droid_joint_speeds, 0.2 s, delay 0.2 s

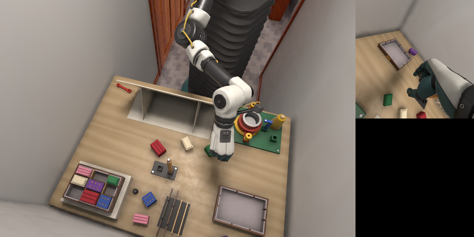R joints 15 54 76 30 -69 34, 442 -653 215, -7 -1 -100, 72 -69 -4, 24, tips 15 19 125, 15 74 125, 6 44 74, -10 40 66, -21 39 59. Torso joints 448. Base. Camera 499 -924 953, -32 31 -90, 70 71 -1

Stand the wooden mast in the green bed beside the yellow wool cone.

[-0.20, 0.39, -0.35, 0.38, 0.30, 0.15, 0.77, 0.000, -0.016, 0.002, -0.002, 0.014, 0.002, -0.002, 0.000, 0.006, 0.000, 0.000, 0.006, -0.001, -0.005, -0.001, 0.000, 0.000, 0.000, 0.00]
